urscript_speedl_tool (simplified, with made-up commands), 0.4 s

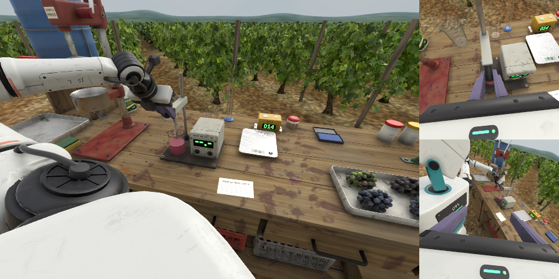R 261 26 -19, -64 44 64, 67 -9 73, 128. L -152 289 603, 16 76 63, 97 -1 -25, 21. Camera 498, 0 55 83, 100 0 0

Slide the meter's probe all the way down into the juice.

right: speedl(in_tool([0.000, 0.000, 0.000, 0.00, 0.00, 0.00]), a=5)
right: rq_move(0)
left: speedl(in_tool([-0.069, -0.002, 0.081, 0.00, 0.00, 0.00]), a=5)
left: rq_move(255)
